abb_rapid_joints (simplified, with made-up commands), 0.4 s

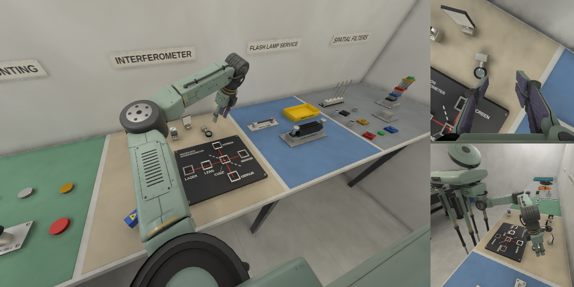R joints -11 103 83 80 -86 -102 82, 782 -256 91, 24 14 -96, 50 -87 0, 54. Torso joints 612. Base. Camera 232 -28 492, 67 -25 -70, -35 -94 0
MoveAbsJ [-11.1,103.4,83.3,80.5,-86.0,-101.5,81.9], v10, fine, tool0;
g_MoveTo 53.9;
Set_torso [611.7];
Set_base [0.0,0.0,0.0];

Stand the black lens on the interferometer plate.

MoveAbsJ [-10.2,104.7,85.0,76.2,-91.9,-103.0,67.9], v50, fine, tool0;
Set_base [0.1,-0.1,0.0];
